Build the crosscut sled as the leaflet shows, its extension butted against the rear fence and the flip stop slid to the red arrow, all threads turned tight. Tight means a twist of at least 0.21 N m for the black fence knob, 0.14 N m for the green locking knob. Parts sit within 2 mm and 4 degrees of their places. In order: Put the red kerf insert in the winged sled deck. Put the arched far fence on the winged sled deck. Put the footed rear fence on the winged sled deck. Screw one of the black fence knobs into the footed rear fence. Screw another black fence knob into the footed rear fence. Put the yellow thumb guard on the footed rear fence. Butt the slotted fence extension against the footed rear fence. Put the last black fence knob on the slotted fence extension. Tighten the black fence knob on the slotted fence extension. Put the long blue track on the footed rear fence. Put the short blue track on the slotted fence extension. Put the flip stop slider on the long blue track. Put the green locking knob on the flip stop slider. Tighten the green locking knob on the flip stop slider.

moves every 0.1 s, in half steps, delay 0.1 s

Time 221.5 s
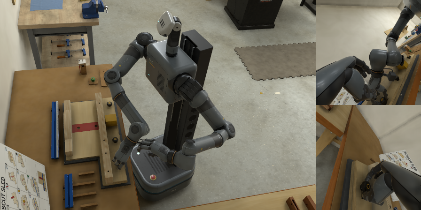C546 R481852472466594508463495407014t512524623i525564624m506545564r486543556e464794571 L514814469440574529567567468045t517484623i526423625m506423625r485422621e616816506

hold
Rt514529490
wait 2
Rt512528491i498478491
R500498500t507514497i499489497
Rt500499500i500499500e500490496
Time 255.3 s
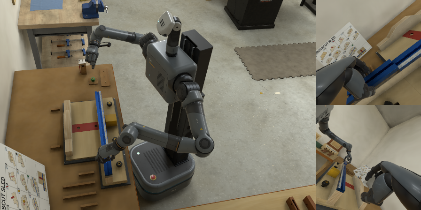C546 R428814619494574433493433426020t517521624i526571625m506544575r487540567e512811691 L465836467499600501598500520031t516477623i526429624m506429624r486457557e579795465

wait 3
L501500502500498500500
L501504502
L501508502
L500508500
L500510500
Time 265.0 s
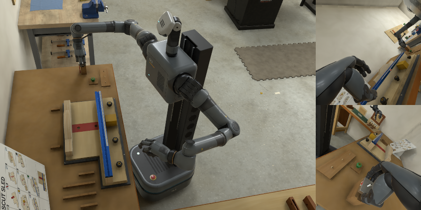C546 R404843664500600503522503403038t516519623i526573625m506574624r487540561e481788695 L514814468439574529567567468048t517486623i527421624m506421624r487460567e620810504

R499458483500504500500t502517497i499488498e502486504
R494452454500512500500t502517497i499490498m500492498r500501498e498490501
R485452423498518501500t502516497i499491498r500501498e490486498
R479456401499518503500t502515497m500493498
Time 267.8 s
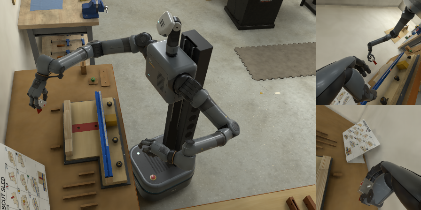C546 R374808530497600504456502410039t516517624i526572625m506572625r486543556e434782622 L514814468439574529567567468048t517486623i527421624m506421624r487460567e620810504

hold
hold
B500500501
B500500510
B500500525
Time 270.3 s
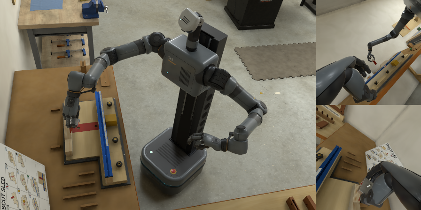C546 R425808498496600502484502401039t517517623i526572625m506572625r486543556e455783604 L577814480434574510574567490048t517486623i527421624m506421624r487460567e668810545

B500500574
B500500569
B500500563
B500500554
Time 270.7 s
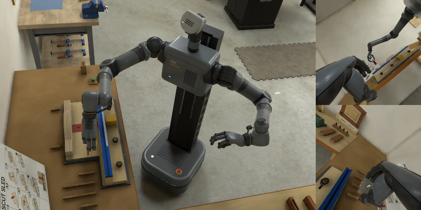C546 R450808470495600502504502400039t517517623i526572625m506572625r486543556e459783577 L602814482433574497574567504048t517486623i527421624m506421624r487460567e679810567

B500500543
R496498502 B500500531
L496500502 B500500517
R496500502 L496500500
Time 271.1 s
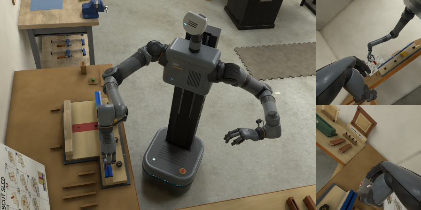C546 R474808451495600501520502402039t517517623i526572625m506572625r486543556e464783560 L622814488435574485572567516048t517486623i527421624m506421624r487460567e684810582

R495500504
L497498499
hold
hold
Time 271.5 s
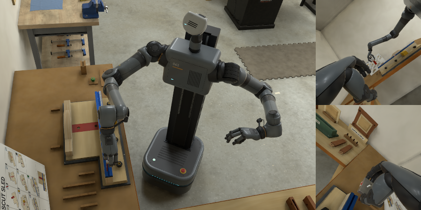C546 R475808451495600501521502402039t517517623i526572625m506572625r486543556e464783560 L623814489435574485572567517048t517486623i527421624m506421624r487460567e684810582

hold
R490500485
R483504468500502500500
R481522460
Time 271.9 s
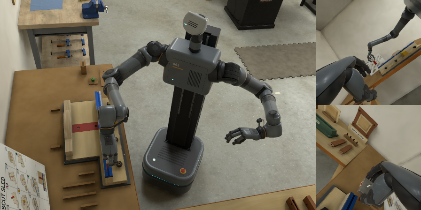C546 R474808449495600501521502402039t517517623i526572625m506572625r486543556e465782559 L623814489435574485572567517048t517486623i527421624m506421624r487460567e684810582

R481542460
R484560472500502500500
R490570485
R495564494
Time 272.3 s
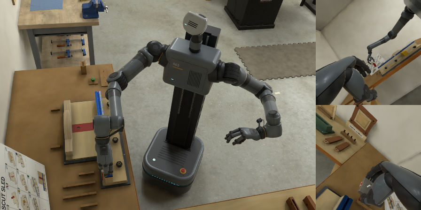C546 R470817442496600501520502402039t517517623i526572625m506572625r486543556e472782552 L623814488435574485572567517048t517486623i527421624m506421624r487460567e684810582

R498550496
R499538498
R500526500
R501512502
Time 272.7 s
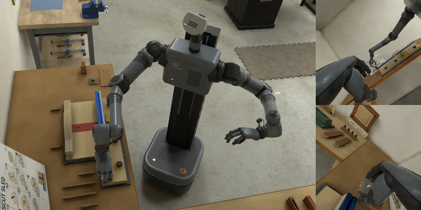C546 R469829440496600501520502402039t517517623i526572625m506572625r486543556e474787552 L623814488435574485572567517048t517486623i527421624m506421624r487460567e684810582

hold
hold
R500498500
hold
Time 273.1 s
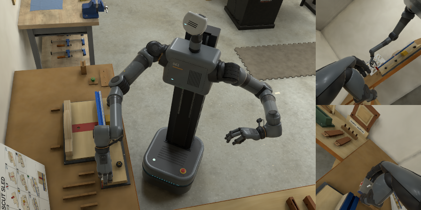C546 R469831441495600501520502402039t517517623i526572625m506572625r486543556e474788552 L623814488435574485572567517048t517486623i527421624m506421624r487460567e684810582

hold
hold
R509508505501498502500
R517516507503496501500
R513520505502496499500
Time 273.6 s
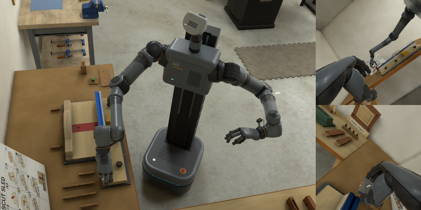C546 R470832441495600502521503402039t517517623i526572625m506572625r486543556e474788552 L623814488435574485572567517048t517486623i527421624m506421624r487460567e684810582

R505518502
R501512502
hold
R500498500
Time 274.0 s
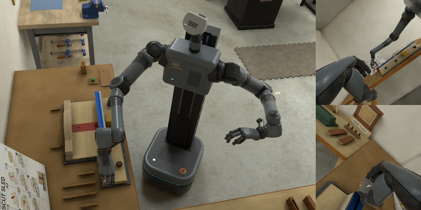C546 R472835442495600502522503402039t517517623i526572625m506572625r486543556e474790553 L623814488435574485572567517048t517486623i527421624m506421624r487460567e684810582

hold
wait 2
R499500503500502496500
R498502505499502494500
R497506504
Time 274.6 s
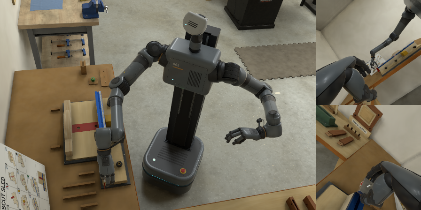C546 R472835442497600502521503402039t517517623i526572625m506572625r486543556e474790553 L623814488435574485572567517048t517486623i527421624m506421624r487460567e684810582

R500506500
R502506499
R500506500
R500506500
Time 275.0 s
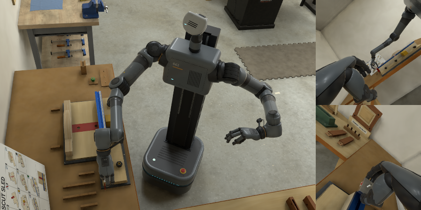C546 R472837442498600502521502402039t517517623i526572625m506572625r486543556e474791553 L623814488435574485572567517048t517486623i527421624m506421624r487460567e684810582

R500504500
R498498501
hold
R500500500
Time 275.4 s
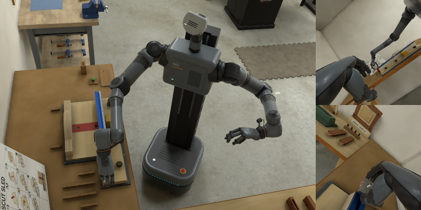C546 R471837442498600502521502402039t516517623i526572625m506572625r486543556e474791553 L623814489435574485572567517048t517486623i527421624m506421624r487460567e684810582

hold
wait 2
Ri499491498m500492497
R498498505
R498498510
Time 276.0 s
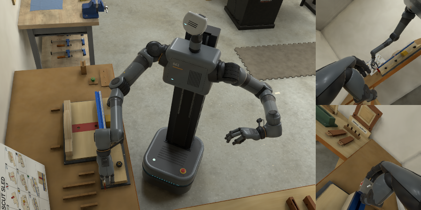C546 R472837442498600502521502402039t516517623i526572625m506572625r486543556e474791553 L623814488435574485572567517048t517486623i527421624m506421624r487460567e684810582

R496500511
R498500510
R498500510
R497500508
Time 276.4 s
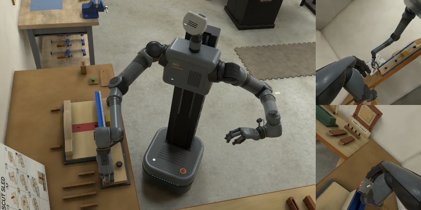C546 R471837444498600502521502402039t516517623i526572625m506572624r486543556e472792555 L623814489435574485572567517048t517486623i527421624m506421624r487460567e684810582

R498500505
Rt502519496
hold
hold
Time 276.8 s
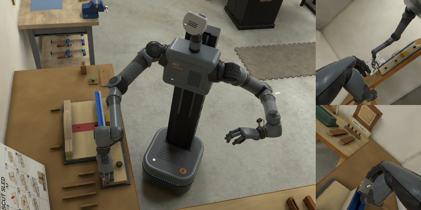C546 R471838445498600502521502402039t516517623i526572625m506572625r486543556e471793557 L623814488435574485572567517048t517486623i527421624m506421624r487460567e684810582

R499500507
R493500532
R484500559
R481502571t502520496i499490498m500491497
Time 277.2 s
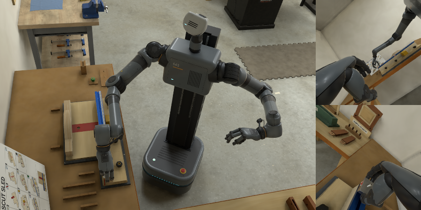C546 R470838448498600502521502402039t516517623i526572625m506573625r486543556e469794560 L623814488435574485572567517048t517486623i527421624m506421624r487460567e684810582

R482502573
R483504575503500501500i499483497m500488497
R482504584t501524494i497470495m500482495
R477504582502500499500t502526493 L498496505
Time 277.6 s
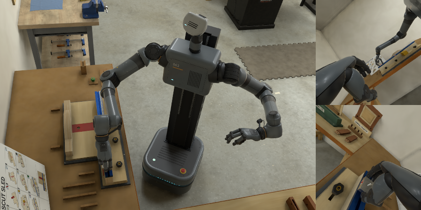C546 R467837465498600501521501402039t517520623i526575625m506575625r486543556e459798575 L623814488435574485572567517048t517486623i527421624m506421624r487460567e684810582

R477504573t502526493m500485495
R483504566500500500500t502524494i499485497m500487496 L499502498
R484504559t502523495i499486497 L502502499
R488504539t502521495m500488496
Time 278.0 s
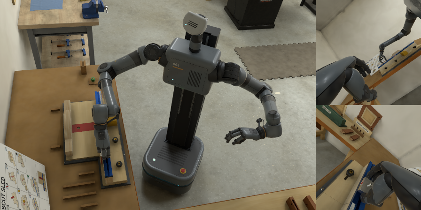C546 R463837481498600499520500402038t517519623i526574625m506574625r486543556e453799592 L623814488435574485572567517048t517486623i527421624m506421624r487460567e684810582

Rt502520496i499487498m500489497
Rt502518496i499488498
Rt501517497i499489498m500490497
Rt501517497m500491497
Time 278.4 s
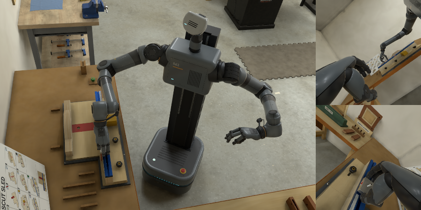C546 R462837484498600500520500402038t517518623i526573625m506573625r486543556e452798596 L623814489435574485572567517048t517486623i527421624m506421624r487460567e684810582

R495504504t501516497i499490498
R494504510
R494504512t501517497
R494504512
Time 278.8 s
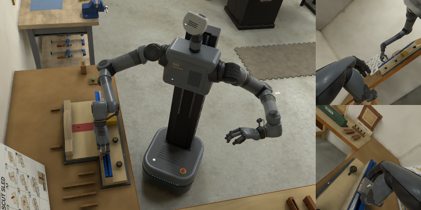C546 R462837485498600500520500402039t517518623i526573625m506573625r486543556e452798597 L623814489435574485572567517048t517486623i527421624m506421624r487460567e684810582

R494504512t502519497i499489498
R494504512
R494504512
R494504510
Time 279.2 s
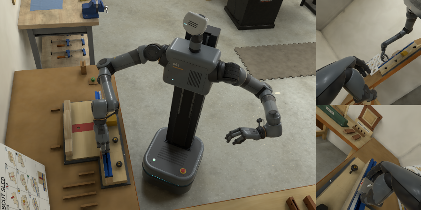C546 R461837488498600500520500402039t517518624i526573625m506573625r486543556e451798600 L623814489435574485572567517048t517486623i527421624m506421624r487460567e684810582

R495504507
hold
Rt501517497i499489498
hold
R495504504
R492504524
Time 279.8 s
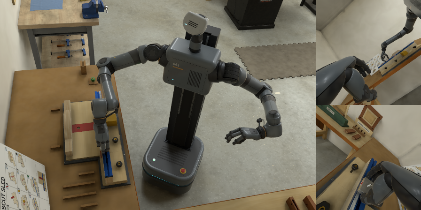C546 R461837489498600500520500402039t517518624i526573625m506573625r486543556e451797601 L623814489435574485572567517048t517486623i527421624m506421624r487460567e684810582

R486504544
R484502554
R484502554
R487502551
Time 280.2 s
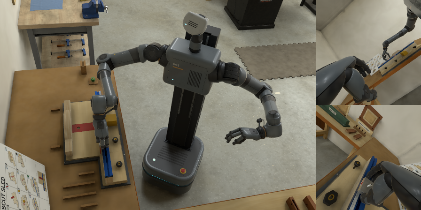C546 R459837497498600500520500402039t517518624i526573625m506573625r486543556e450795609 L623814489435574485572567517048t517486623i527421624m506421624r487460567e684810582

R487502551
R486502553
R486502553
R487502551
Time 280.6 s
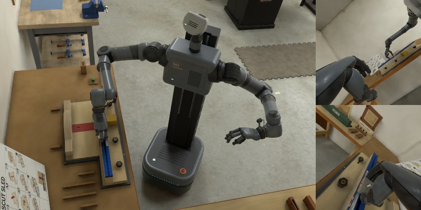C546 R456837508498600500520500402039t516518624i526573625m506573625r486543556e449790621 L623814488435574485572567517048t517486623i527421624m506421624r487460567e684810582

R488502545
R492502526
R495502509
R498502501
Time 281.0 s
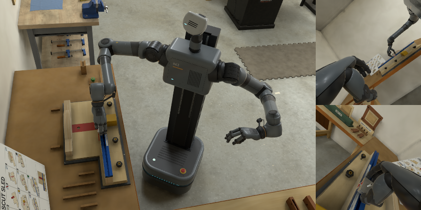C546 R454837517498600500520500402039t516518624i526573625m506573625r486543556e450784630 L623814489435574485572567517048t517486623i527421624m506421624r487460567e684810582

hold
R500500500
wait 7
Rt501512498i499493498m500494498
R498502501t500503500i500498500m500498500
Rt500499500i500501500m500501500
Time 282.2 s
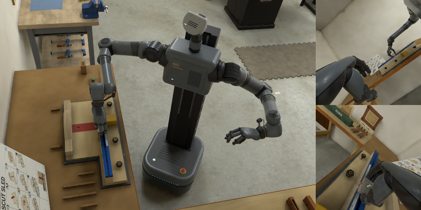C546 R454837517498600500520500402039t516517624i526573625m506573624r486543556e450784630 L623814489435574485572567517048t517486623i527421624m506421624r487460567e684810582

Rt500499500i500502500m500502500
Rt500499500i500502500m500502500
R499502498t500498500i500503500m500502500
Rt500494500i501508500m500506500r500499502
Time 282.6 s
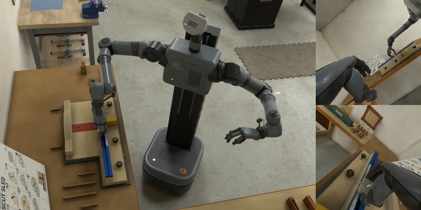C546 R454837518498600500520500402043t516515624i526575625m506576625r486543556e450784630 L623814489435574485572567517048t517486623i527421624m506421624r487460567e684810582

R500500500t501495500i501509500r500499505
R500486500t501498500i501509500r500499505
R500472500r500499505
R502464499t500501500i500499500r500499505
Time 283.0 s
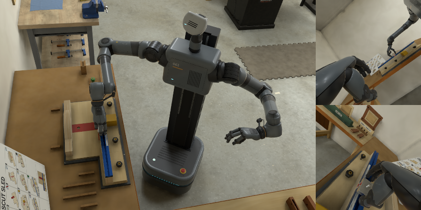C546 R454836518498600500520500402055t517511624i527583625m506581625r487542560e450783630 L623814489435574485572567517048t517486623i527421624m506421624r487460567e684810582

R503466501i500497500r500499505
R500478500
Ri500498500
hold
